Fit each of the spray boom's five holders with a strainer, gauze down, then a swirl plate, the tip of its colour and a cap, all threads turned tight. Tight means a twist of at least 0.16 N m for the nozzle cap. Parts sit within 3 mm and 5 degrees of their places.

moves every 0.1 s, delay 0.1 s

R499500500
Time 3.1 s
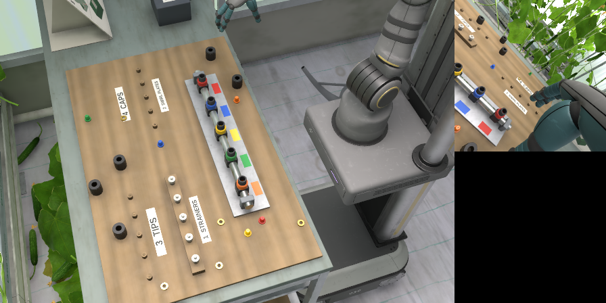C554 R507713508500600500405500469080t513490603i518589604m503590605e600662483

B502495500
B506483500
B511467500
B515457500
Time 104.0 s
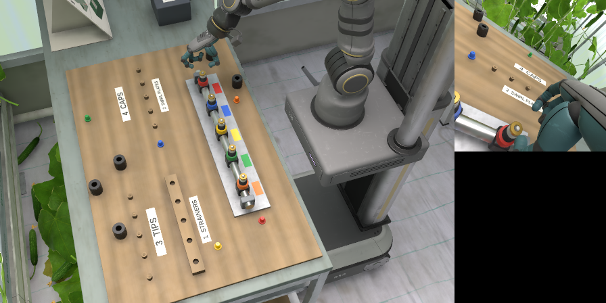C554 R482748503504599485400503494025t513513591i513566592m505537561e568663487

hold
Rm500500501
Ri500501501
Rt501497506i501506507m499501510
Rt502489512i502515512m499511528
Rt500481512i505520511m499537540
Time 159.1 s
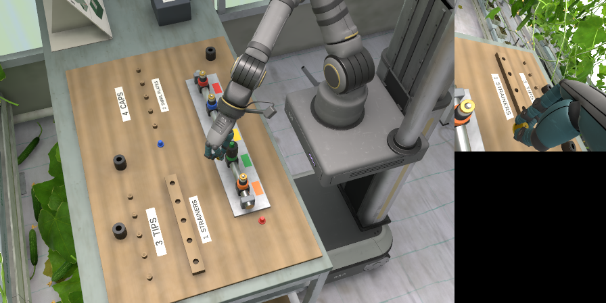C554 R495740432499600500433500426003t512527604i520541605m505545605e553680521

R502499565
R501506559
R501510548
R501511534
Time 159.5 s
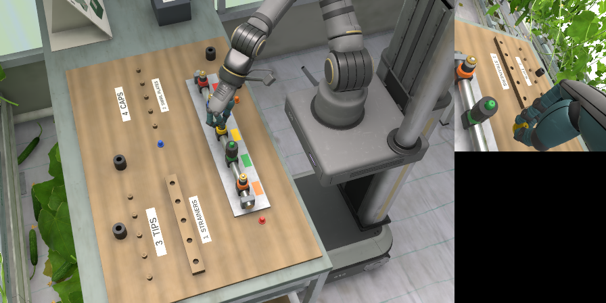C554 R496740453500600500433500426003t512527604i520541605m505545605e563690535

R500509520
hold
hold
hold
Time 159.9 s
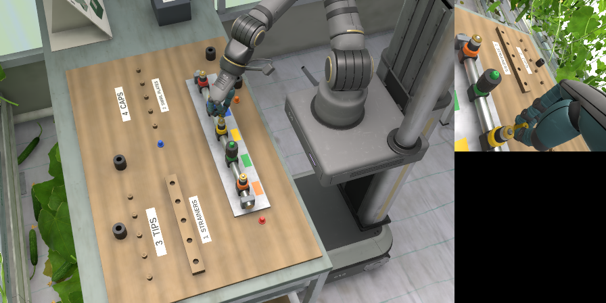C554 R496743460500600500433500426003t512527604i520541605m505545605e566693538

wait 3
R499500500
hold
hold
R498504499500500498500
R498508498500500497500t503511496
R498510498
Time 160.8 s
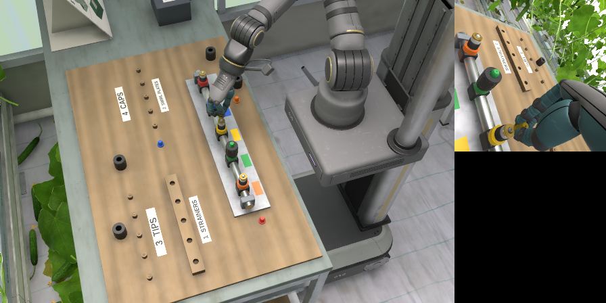C554 R496744460501600500433501426003t512527604i520541605m505545605e565693537

R499510498
R499508499
R499506500
R499504500
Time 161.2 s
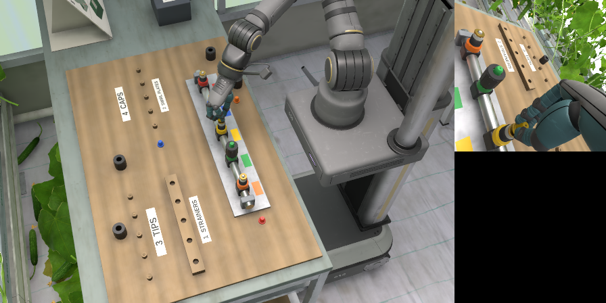C554 R495747460502600500433502426003t512527604i520541605m505545605e564692537

hold
R500502500
hold
hold
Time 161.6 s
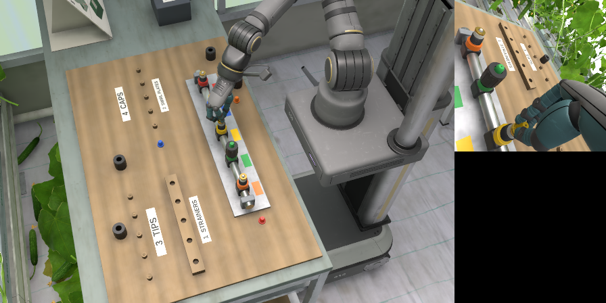C554 R495748460502600500433502426003t512527604i520541605m505545605e564692537

R499500500
hold
hold
Rt501505499i499499500m500498500
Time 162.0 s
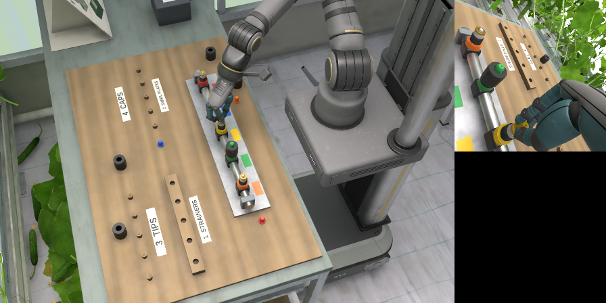C554 R495748460502600500433502426003t512527604i520541605m505545605e564692537

R500500500500501499500t499500500i500501500m500499500
Rt500499500m500501500
R499498500t500498499i500501500m500502499
R499493500t500498500i500502501m500503500
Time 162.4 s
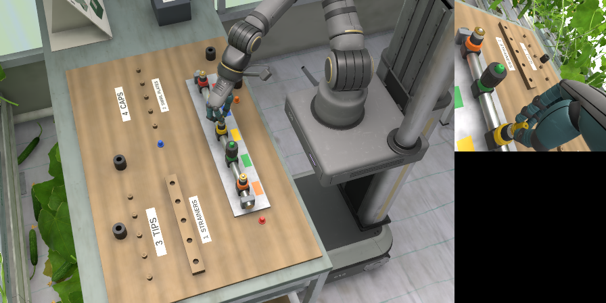C554 R496748460503600500432502426007t512525604i521543606m505547605e564692537

R498487499t500498500i500503501m500503500
R496482498499501501500t500492500i500511500m500510500
R490480497499502500500t501487500i500518499m500514500
R476483493500505500500t501483501i500521499m500518500e483492490
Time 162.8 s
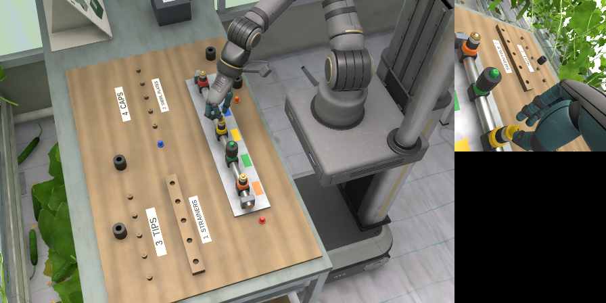C554 R494743459503600500432502427022t512518604i521552606m505556605e563692537

R461489489500507500500i499516499m500514500
R446498485500510501500t500494500i499510499
R437506482500513501500t500500499
R433513481500515501500t500502500e452487460
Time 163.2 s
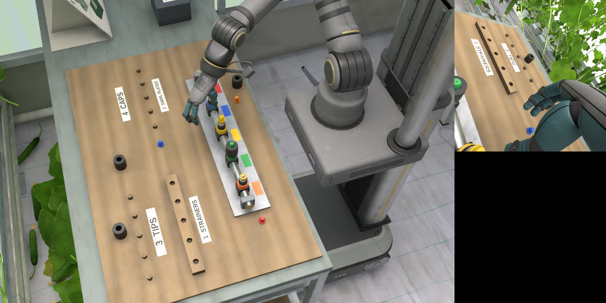C554 R479741455503600499425502434049t513508604i520569605m505569605e552687529

R432518480500517502500e451493458
R433521481501517502500e452501458
R434524481501518502500e453508457
R434527481501517502500
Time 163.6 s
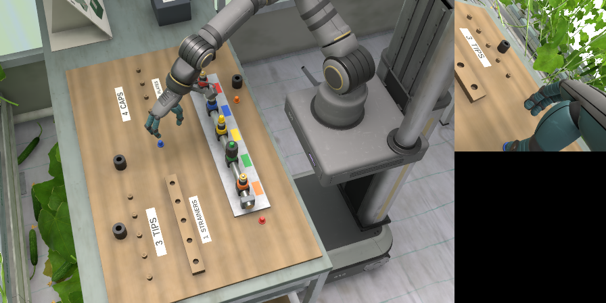C554 R457747448502600500414502450048t513509605i520570605m505570605e536687515

R436529482500516502500
R440530483500514502500
R447530485500511502500
R459525488501508502500
